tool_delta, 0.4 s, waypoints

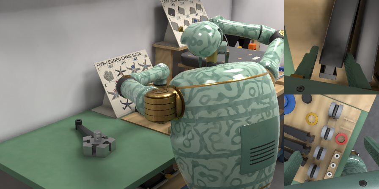R 343 485 1855, 2 97 23, 99 0 -11, 110. L 84 708 1784, 0 100 0, 80 0 60, 47. Base. Camera 758, 0 32 95, 100 0 0

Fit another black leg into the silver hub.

R500500500 L500500506500500500500 B500500500
